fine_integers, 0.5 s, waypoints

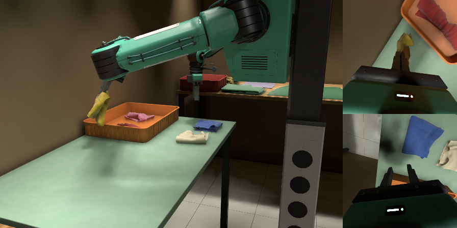R 397 -344 139, 1 0 -100, -45 89 0, 41. L 669 80 224, 41 23 -88, -77 -43 -47, 3. Base. Camera -103 1239 489, 36 -90 -26, -93 -37 -1
39743,-34387,13885,-7299,30471,16,4059,66938,8016,22436,-23253,13643,-3374,268,0,0,0

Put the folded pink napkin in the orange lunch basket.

36721,-34709,13030,-4549,31049,8,4317,70608,-3025,22070,-21261,16020,-4366,372,9,-5,-3
